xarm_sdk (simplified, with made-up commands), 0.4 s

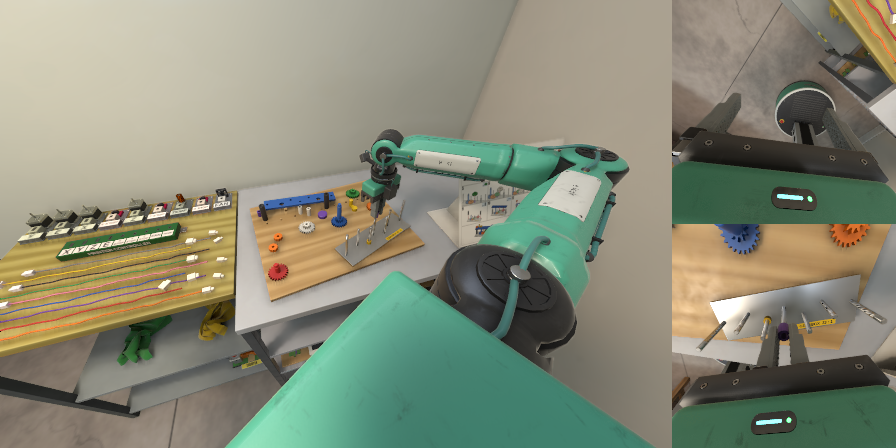R 388 -526 126, 0 0 -100, -12 -99 0, 14. L 534 299 267, 0 0 -100, 0 -100 0, 110. Base. Head -46 44. Camera 111 -60 584, 50 -51 -70, -72 -70 0
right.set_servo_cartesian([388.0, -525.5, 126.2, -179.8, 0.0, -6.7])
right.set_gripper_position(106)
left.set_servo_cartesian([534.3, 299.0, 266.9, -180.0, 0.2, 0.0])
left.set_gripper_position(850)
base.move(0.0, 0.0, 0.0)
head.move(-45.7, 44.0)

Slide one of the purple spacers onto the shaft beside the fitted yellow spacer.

right.set_servo_cartesian([387.4, -524.6, 108.5, -179.8, 0.0, -6.7])
right.set_gripper_position(0)
left.set_servo_cartesian([534.1, 299.0, 266.9, -180.0, 0.1, 0.0])
